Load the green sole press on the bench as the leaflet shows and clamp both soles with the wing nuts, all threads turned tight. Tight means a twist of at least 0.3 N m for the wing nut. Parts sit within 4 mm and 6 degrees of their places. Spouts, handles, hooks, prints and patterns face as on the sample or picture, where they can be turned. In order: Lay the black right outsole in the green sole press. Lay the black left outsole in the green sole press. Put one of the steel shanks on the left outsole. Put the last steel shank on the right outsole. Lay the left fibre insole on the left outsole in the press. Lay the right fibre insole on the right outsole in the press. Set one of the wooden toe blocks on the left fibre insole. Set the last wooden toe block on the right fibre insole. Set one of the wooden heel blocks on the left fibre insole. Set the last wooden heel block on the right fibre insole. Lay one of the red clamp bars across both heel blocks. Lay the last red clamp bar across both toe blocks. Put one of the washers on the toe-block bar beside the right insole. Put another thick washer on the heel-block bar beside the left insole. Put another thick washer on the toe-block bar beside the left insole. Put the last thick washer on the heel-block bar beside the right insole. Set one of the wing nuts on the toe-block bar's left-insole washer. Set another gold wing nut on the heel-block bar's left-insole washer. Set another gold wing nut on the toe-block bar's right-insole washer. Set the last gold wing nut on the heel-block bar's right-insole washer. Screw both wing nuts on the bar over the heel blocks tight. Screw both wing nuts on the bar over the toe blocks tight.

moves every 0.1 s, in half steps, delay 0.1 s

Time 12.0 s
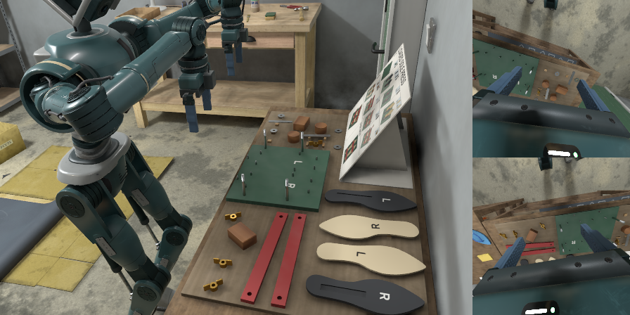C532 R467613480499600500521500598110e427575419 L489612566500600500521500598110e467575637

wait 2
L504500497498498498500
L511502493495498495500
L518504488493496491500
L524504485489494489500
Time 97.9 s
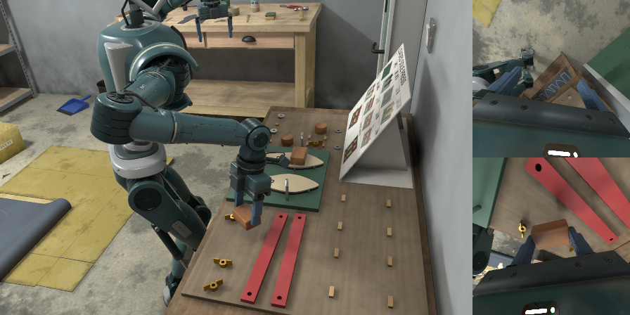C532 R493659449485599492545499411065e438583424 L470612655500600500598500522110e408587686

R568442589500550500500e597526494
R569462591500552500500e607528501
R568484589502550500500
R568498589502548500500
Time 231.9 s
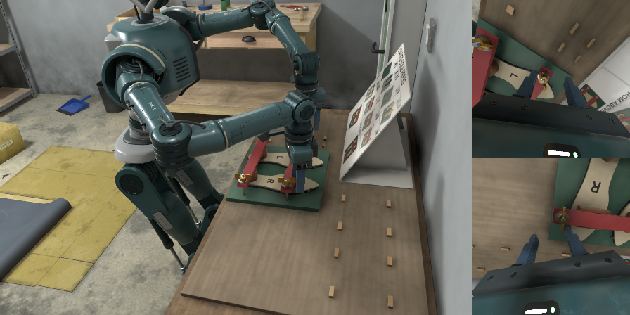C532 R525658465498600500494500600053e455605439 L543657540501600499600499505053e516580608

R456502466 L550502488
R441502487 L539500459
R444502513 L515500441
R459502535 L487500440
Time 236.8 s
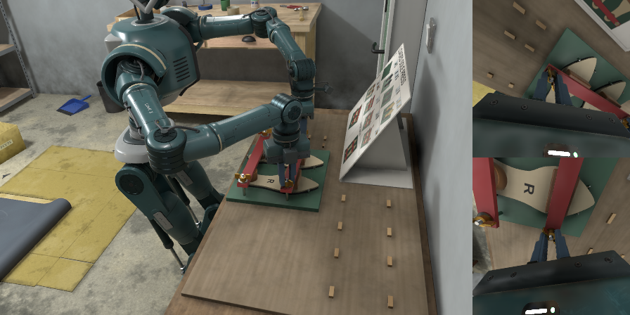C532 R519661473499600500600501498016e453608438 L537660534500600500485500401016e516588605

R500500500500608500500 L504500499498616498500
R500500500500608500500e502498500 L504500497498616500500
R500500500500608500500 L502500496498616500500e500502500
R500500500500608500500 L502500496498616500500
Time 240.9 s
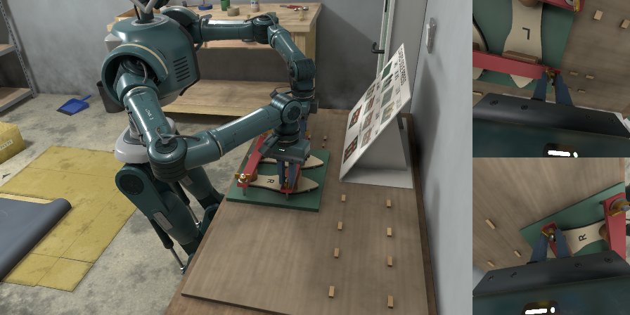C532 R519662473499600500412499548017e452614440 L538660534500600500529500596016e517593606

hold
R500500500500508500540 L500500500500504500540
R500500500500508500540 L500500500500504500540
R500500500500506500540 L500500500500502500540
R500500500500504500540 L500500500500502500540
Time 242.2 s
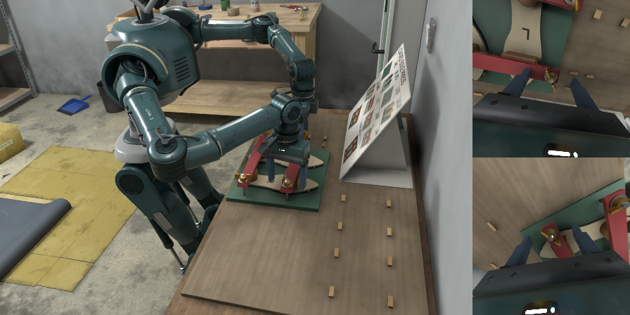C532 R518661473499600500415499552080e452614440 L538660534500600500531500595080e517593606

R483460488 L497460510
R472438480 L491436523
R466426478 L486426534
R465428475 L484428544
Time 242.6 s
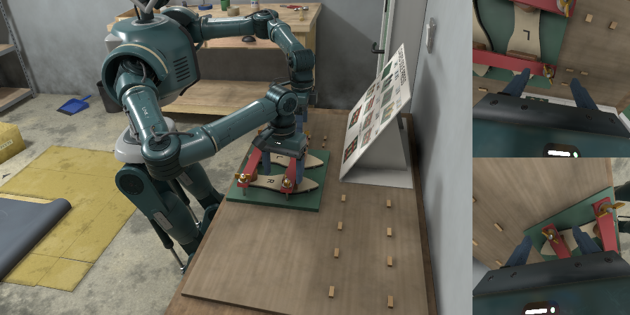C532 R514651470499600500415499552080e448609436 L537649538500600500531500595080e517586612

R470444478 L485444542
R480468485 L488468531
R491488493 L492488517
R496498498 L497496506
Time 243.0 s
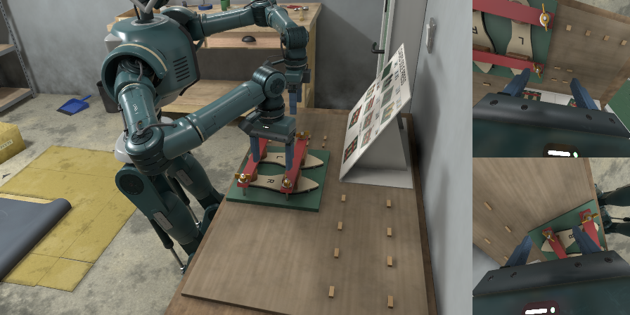C532 R509640466499600500415499552080e444605435 L534639545500600500530500595080e517581620

hold
R500500500
hold
hold
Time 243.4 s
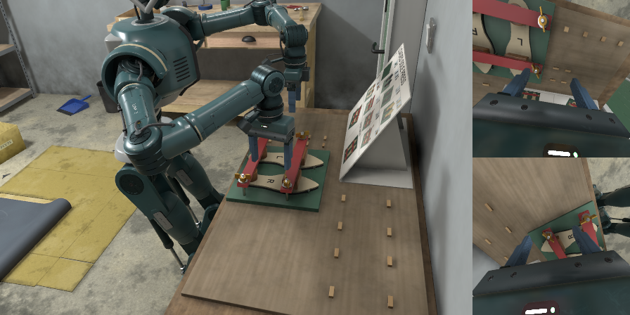C532 R508640466499600500415499552080e444605435 L533639546500600500530500595080e517581620

hold
hold
hold
hold
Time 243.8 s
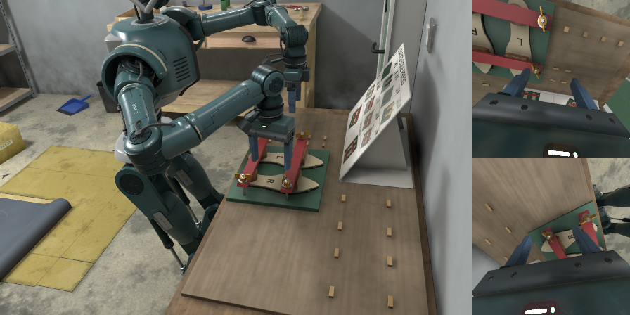C532 R508640466499600500415499552080e444605435 L533639546500600500530500595080e517581620

hold
hold
hold
hold
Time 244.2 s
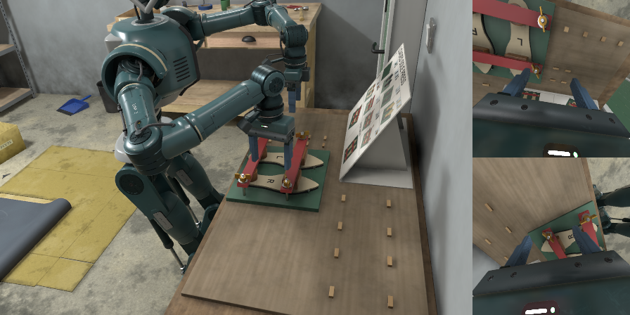C532 R508640466499600500415499552080e444605435 L533639546500600500530500595080e517581620

done
